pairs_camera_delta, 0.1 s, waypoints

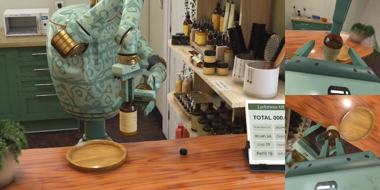R -50 6 1497, 0 95 32, -60 26 -76, 20. L -44 52 1532, -34 44 -83, -94 -11 33, 110. Camera 698, 0 -94 -34

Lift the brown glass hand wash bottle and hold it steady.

R: position x=+5 y=-6 z=+10 rotation rx=+0.3 ry=+0.1 rz=-0.2 grip=-20 | L: position x=+0 y=+3 z=-3 rotation rx=+0.1 ry=-0.1 rz=+0.0
